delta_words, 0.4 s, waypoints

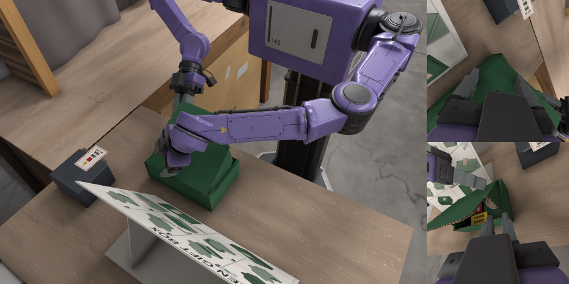R -137 623 661, -24 59 -77, -79 34 51, 20. L -167 630 514, -46 81 36, -10 -44 89, 80. Camera 737, -5 75 66, 100 6 0

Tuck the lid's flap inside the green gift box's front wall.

R left 6 up 4 away 10 tipaway 1 ccw 5 tipright 21 L down 3 away 1 tipaway 0 open 1
